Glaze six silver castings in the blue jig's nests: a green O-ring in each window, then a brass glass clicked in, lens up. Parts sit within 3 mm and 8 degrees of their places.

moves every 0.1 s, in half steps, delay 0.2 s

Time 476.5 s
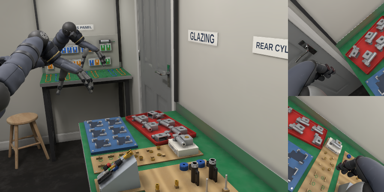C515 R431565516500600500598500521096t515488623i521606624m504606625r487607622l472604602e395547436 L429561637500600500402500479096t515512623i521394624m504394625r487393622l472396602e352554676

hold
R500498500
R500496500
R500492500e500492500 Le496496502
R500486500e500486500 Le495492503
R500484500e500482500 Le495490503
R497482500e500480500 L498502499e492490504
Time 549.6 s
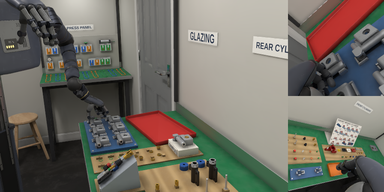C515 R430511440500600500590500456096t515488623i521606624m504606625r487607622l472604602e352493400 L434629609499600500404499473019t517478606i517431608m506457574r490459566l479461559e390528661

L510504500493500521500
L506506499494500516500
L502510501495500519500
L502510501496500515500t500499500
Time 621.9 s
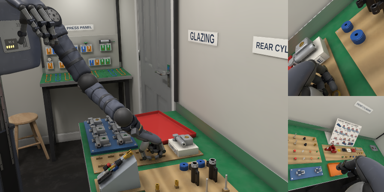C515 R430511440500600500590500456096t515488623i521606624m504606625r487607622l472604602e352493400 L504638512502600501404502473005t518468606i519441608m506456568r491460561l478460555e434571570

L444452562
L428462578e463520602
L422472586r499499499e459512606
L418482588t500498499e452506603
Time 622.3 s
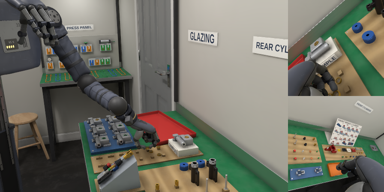C515 R430511440500600500590500456096t515488623i521606624m504606625r487607622l472604602e352493400 L497628519502600500404502473005t518468606i519441608m506456568r491459561l478460554e430574582

L418488588t500497499i501505498m500500499r500499499l500500499e448498602
L416494589m500500498r500499498e446488601
L416498589l500499498e444478599
L416500589t500497498i500505497m500499498e446470598
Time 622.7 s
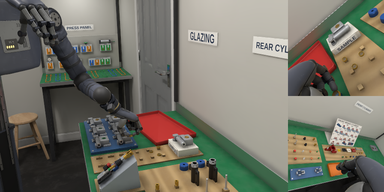C515 R430511440500600500590500456096t515488623i521606624m504606625r487607622l472604602e352493400 L479623538502600500404502473005t518468607i519441609m506456567r490459560l478460554e419576605

L419502589r500500499e448460595
L421506587e449450590
L420510585e453444586
L428514575e462444572
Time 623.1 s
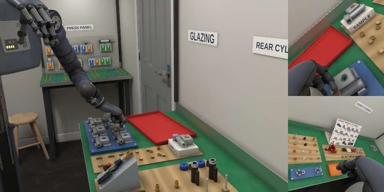C515 R430511440500600500590500456096t515488623i521606624m504606625r487607622l472604602e352493400 L463623556502600500404502473005t518468607i518441609m506456565r490458558l478459552e407569627

L441516563t500499499i501504498m500501501r500500501l501500501e471450554
L462518544m500501502l501501502
L478520523r500500502
L492514509t499499499m500500502
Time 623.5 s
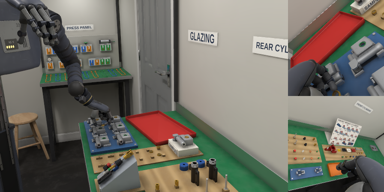C515 R430511440500600500590500456096t515488623i521606624m504606625r487607622l472604602e352493400 L445625575502600500404502473005t518468607i518441609m506455565r490458558l478459552e398557643

hold
L500500500
hold
hold
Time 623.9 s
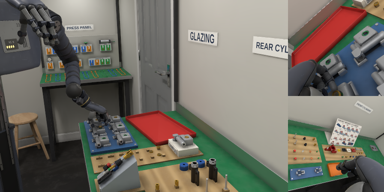C515 R430511440500600500590500456096t515488623i521606624m504606625r487607622l472604602e352493400 L442628578502600500404502473005t518468607i518441609m506456567r490458560l479460554e397555645

L500504500
L502508501
L503508500
L501506498
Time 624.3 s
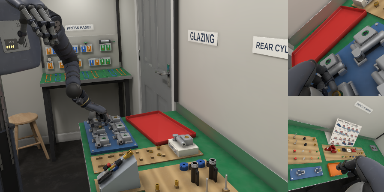C515 R430511440500600500590500456096t515488623i521606624m504606625r487607622l472604602e352493400 L442628578502600501404502473005t518468607i518441609m506456568r490458560l479460554e397555645

L500504500
L499504502
hold
hold
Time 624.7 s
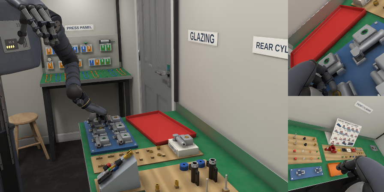C515 R430511440500600500590500456096t515488623i521606624m504606625r487607622l472604602e352493400 L442630578502600501404502473005t518468607i518441608m506456568r490458560l479460554e396555645

L499504502i500502499
Lt500500501i500501500
Lt500502500i500499500
Lt500504501i500497500
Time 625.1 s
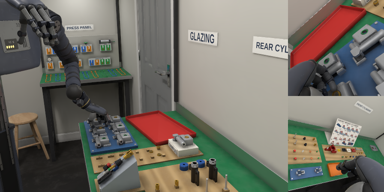C515 R430511440500600500590500456096t515488623i521606624m504606625r487607622l472604602e352493400 L443630578502600500404502473005t518468607i518441608m506456568r490458560l479460554e396555645

Lt500505500i500495500
L499502502t499508501i498489500m500500502r500501502l500500501
L499494502t499509501i498490500m500500504r500502503l500500502
L499488502t499508501i498491500m500500505r500502503
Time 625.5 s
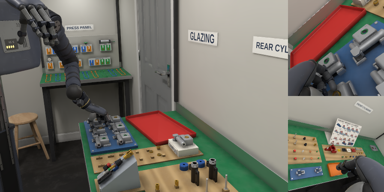C515 R430511440500600500590500456096t515488623i521606624m504606625r487607622l472604602e352493400 L443630578502600500404502473008t518470606i518439608m506456568r490458560l479460554e396555645

L500490500t500502500i500498500r500501503l500500502
Lt500497499i500502500m500500503
Lr500500502l500500502
hold
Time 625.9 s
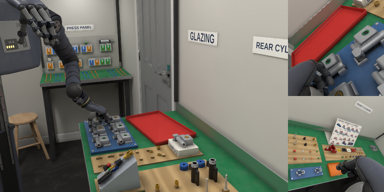C515 R430511440500600500590500456096t515488623i521606624m504606625r487607622l472604602e352493400 L442628578502600501404502473022t517479607i517428608m506456573r490460563l478460556e397555645

L501498498r500500501
L511486493l500501501
L527476483500504500500l501501501
L555476465500508500500e539516480
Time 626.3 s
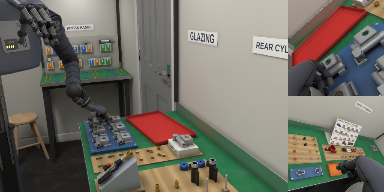C515 R430511440500600500590500456096t515488623i521606624m504606625r487607622l472604602e352493400 L442628578502600501404502473017t517476606i517431608m506456574r490460565l478460558e397555645

L582480448500512500500e553530463
L600488438500516500500e561534451
L606492434500516500500e564532444
L606496434500518500500e565528440
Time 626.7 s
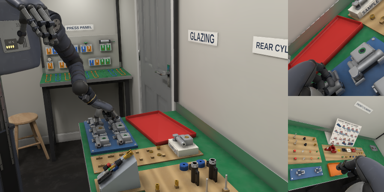C515 R430511440500600500590500456096t515488623i521606624m504606625r487607622l472604602e352493400 L454623571502600501402502478017t517475606i517431608m506456574r490460566l479461559e404559641

L604500433500518500500e565524437
L604504433500518500500e565518434
L607508433498518499500e563512430
L606514434498518499500e560508427
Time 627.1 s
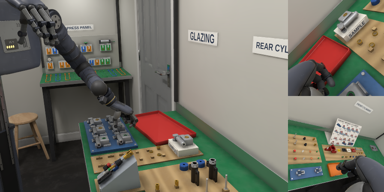C515 R430511440500600500590500456096t515488623i521606624m504606625r487607622l472604602e352493400 L477623556502600501400502492017t517475606i517431608m506456574r490460566l479461559e419565627

L602522436498516499500e557504425
L588532446498514499500
L568538458500512497500
L539540475500508497500
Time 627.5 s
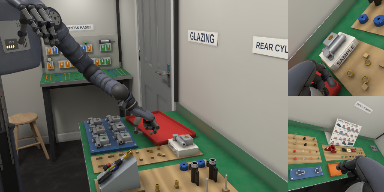C515 R430511440500600500590500456096t515488623i521606624m504606625r487607622l472604602e352493400 L501626541501600500400501505017t517475606i517431608m506456574r490460566l479461559e433567611

L515536491
L502524501
L499508502500500500500
hold
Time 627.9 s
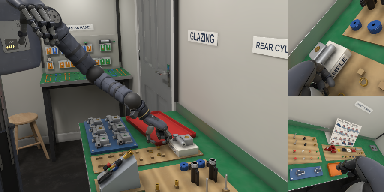C515 R430511440500600500590500456096t515488623i521606624m504606625r487607622l472604602e352493400 L511634535502600500401502512017t517475606i517431608m506456574r490460566l479461559e437568600

hold
L497508500t501496500i501504500
L497514500t501495500i501505500
L499512502i501505500
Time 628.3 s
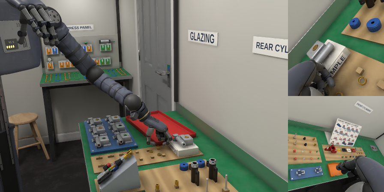C515 R430511440500600500590500456096t515488623i521606624m504606625r487607622l472604602e352493400 L511635535502600500401502512017t517475606i517431608m506456574r490460566l479461559e437568600

L500506500i500505500
Lt500499500i500505500
Lt500499500i500505500
L500500500t500497500i501505500
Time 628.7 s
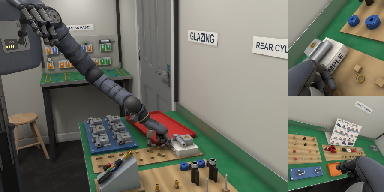C515 R430511440500600500590500456096t515488623i521606624m504606625r487607622l472604602e352493400 L511637535502600500401502512009t518470606i518437608m506456574r490460566l479461559e437568599

Lt500496500
Lt500501500i500501500
Lt500498499i500503498m500500499r500499499l500500499
Lt500497498i500504497m500500497r500500497l500500497
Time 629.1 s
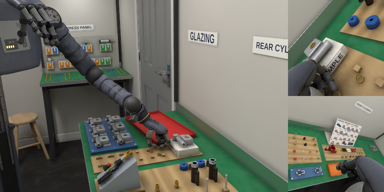C515 R430511440500600500590500456096t515488623i521606624m504606625r487607622l472604602e352493400 L511637535502600500401502512005t517469607i518441608m506456574r490460566l479461559e437568599

Lt501495498i501504498
Li501505498m500500497r500500497
L500496500499502502500m500500497r500500497l500500498
L499490502t500497498m500500497l501499498
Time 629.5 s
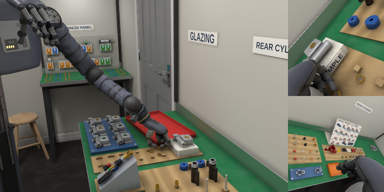C515 R430511440500600500590500456096t515488623i521606624m504606625r487607622l472604602e352493400 L511637535502600500401502512005t518468606i518441608m506456571r490460563l479461556e437568599

L498472506498498499500m500500497r500500497l501499498
L489456514500494500500
L464450540500490500500m500500497r500499498l500499498
L440454567500486500500e468488583
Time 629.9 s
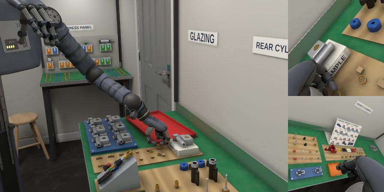C515 R430511440500600500590500456096t515488623i521606624m504606625r487607622l472604602e352493400 L511634535502600499401502512005t518468607i518441608m506456568r491460560l479460554e437568601

L425466586500482500500e458484592
L420478592499480502500m500499499r499499499l500500499e448482592
L415490594500478503500e443478588
L417496595502478501500e443470582
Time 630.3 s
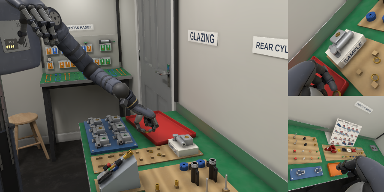C515 R430511440500600500590500456096t515488623i521606624m504606625r487607622l472604602e352493400 L497624551502600499400502499005t518468607i518441608m507456565r491459558l479459553e430566617

L417502595500478500500e441464578
L418508591500478500500e443458572
L426512581502482501500
L441516568502486501500
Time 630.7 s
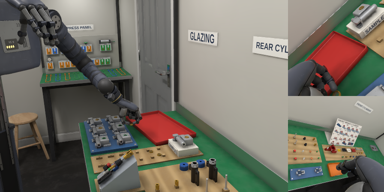C515 R430511440500600500590500456096t515488623i521606624m504606625r487607622l472604602e352493400 L481623569502600499401502485005t518468607i518441608m507455565r490459558l479459552e417559636

L460522545502492501500
L477522525500496500500
L491514511
L497504503502498501500
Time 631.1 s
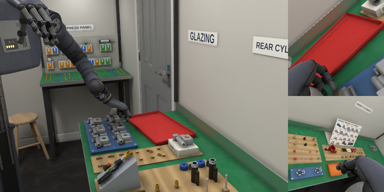C515 R430511440500600500590500456096t515488623i521606624m504606625r487607622l472604602e352493400 L467626584502600500403502475005t518468607i518441608m507455565r490459558l479459552e408552646

L500500500
hold
hold
L500502497
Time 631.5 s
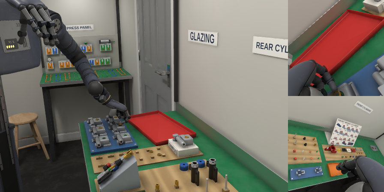C515 R430511440500600500590500456096t515488623i521606624m504606625r487607622l472604602e352493400 L466628585502600500404502473005t518468607i518441608m507455565r490459558l479459552e407552646

L498506496
L498508499
L500506500
L500506500
hold
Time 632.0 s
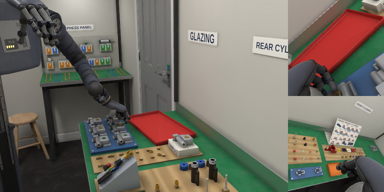C515 R430511440500600500590500456096t515488623i521606624m504606625r487607622l472604602e352493400 L466629584502600500404502473005t518468607i518441608m506455565r490459558l479459552e407553645

hold
hold
L499504502t500498499i501503499
L497506503500500497500t501500500i500501500
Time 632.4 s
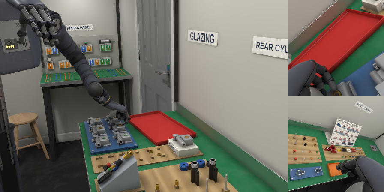C515 R430511440500600500590500456096t515488623i521606624m504606625r487607622l472604602e352493400 L466630584502600500404502473005t518468607i518441608m507455565r490459558l479459552e407553645

Lt500502500i500498500
Lt500503500i499497500
Lt499505501i499495500
L499500502t499509502i499490500m500501502r500500502l500501502
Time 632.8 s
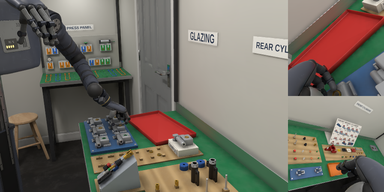C515 R430511440500600500590500456096t515488623i521606624m504606625r487607622l472604602e352493400 L466630585503600500404503473006t519468606i518440608m507455565r490459558l479459552e406553645

L499494502t499510502i499490500m500501505r500502503
L498488499t498508501i499494500m500501507r500501506l500501505
L500490500t499502499i500499500m500500506
L500496500t500497499i500501500m500500504
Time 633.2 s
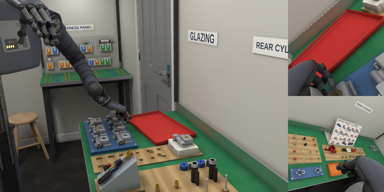C515 R430511440500600500590500456096t515488623i521606624m504606625r487607622l472604602e352493400 L466630585503600500404503473015t518474607i517433608m507456566r490459559l478460553e406553645

Lr500500502l500500502
Li500501500m500500502r500500502
L501498498r500500502
L505488494l501500501
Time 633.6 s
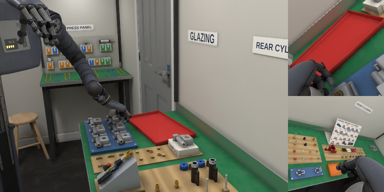C515 R430511440500600500590500456096t515488623i521606624m504606625r487607622l472604602e352493400 L466628585503600500404503473018t517477607i517430608m506456573r490460564l478460558e406552646

L512476482
L530474457e527524473
L545480433l500501501e538546448
L556488416500500503500e540558426
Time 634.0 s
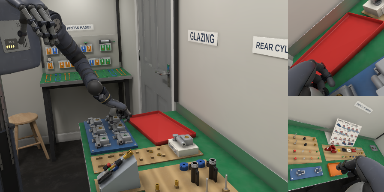C515 R430511440500600500590500456096t515488623i521606624m504606625r487607622l472604602e352493400 L467626583503600500404503473017t517475607i517431608m506456574r490460566l479460559e407553645

L559492409e543558413
L560496407e545550407
L560500407e545542405
L560506407e544532402
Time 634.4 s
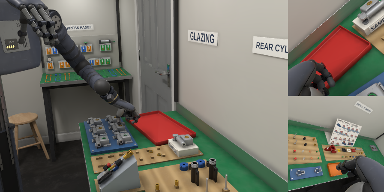C515 R430511440500600500590500456096t515488623i521606624m504606625r487607622l472604602e352493400 L479623566502600500404502473017t517475607i517431608m506456574r490460566l478461560e416564630

L559514409e543524401
L558522410e539516402
L554532418e535508404
L543540435
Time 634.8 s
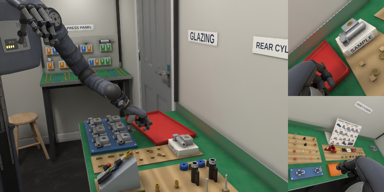C515 R430511440500600500590500456096t515488623i521606624m504606625r487607622l472604602e352493400 L492624545501600501404502473017t517475607i517431608m506456574r490460566l478461560e426572608

L530546454
L515542479
L504532495
L500518500
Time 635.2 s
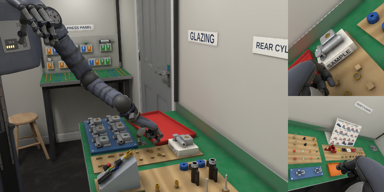C515 R430511440500600500590500456096t515488623i521606624m504606625r487607622l472604602e352493400 L502633530501600501404502473017t517475607i517431608m506456574r490460566l478461560e432573590

hold
L499500502500500500500
hold
hold
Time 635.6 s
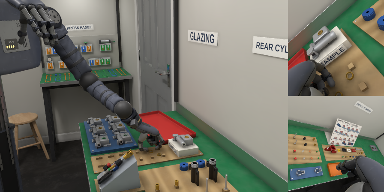C515 R430511440500600500590500456096t515488623i521606624m504606625r487607622l472604602e352493400 L503637529502600500404502473017t517475607i517431608m506456574r490460566l478461560e432573587

hold
L502508501t500495500i500505500
L502514501
L501510498i500505500
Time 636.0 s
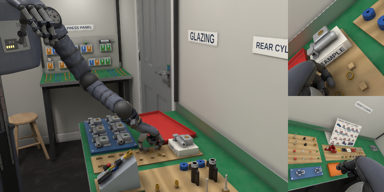C515 R430511440500600500590500456096t515488623i521606624m504606625r487607622l472604602e352493400 L503637529502600500404502473017t517475607i517431608m506456574r490460566l478461560e432573587

L501506498i500505500
L500502500t500499500i500505500
Lt501498500i501505500
Lt500497500i500505500
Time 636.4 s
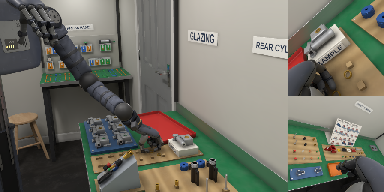C515 R430511440500600500590500456096t515488623i521606624m504606625r487607622l472604602e352493400 L503640529502600501404502473009t517470607i518438608m507456574r490460566l478461560e432573586

Lt500496500i500503500
Lt500500499i500501499
Lt501498498i501503498m500500497r500500498l501499498
Li501504497r500500497
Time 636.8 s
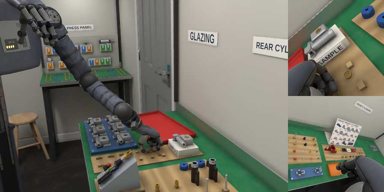C515 R430511440500600500590500456096t515488623i521606624m504606625r487607622l472604602e352493400 L503639529502600500404502473005t517468607i518441609m507456574r490460566l478461560e431573586

Lt501496498i501504498m500500497l501500497
Lt500496498i501505498m500500497r500500497l501500497
L501496498m500500497r500500497
L503490497501500498500m500500497r500500497l500500498
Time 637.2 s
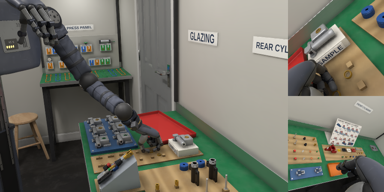C515 R430511440500600500590500456096t515488623i521606624m504606625r487607622l472604602e352493400 L503639529502600500404502473005t518468607i519441608m507456571r490460563l479461557e431573586

L500474497m500500497r500500497l500500498
L490460502
L465448515t500497498m500500497r500499498l500499498
L436446525e477506556
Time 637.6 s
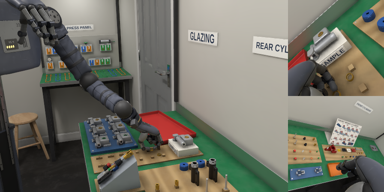C515 R430511440500600500590500456096t515488623i521606624m504606625r487607622l472604602e352493400 L503635529502600501404503473004t518468607i519441608m507456567r490460560l479461554e432573587

L415456531e466506563
L401470535m500499499r500499499l500499499e454508563
L396484539e446508562
L394494537e445504558
